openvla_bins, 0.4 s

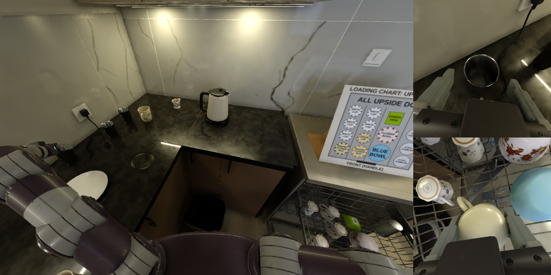R 666 576 574, -3 34 94, 94 33 -9, 74. L -721 64 659, -40 0 92, 85 -36 37, 94. Base. Head 0 43. Camera 1467, 0 -73 -68

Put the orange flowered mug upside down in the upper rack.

126 133 132 128 128 128 173 128 128 128 128 128 128 255 128 128 128 128 128
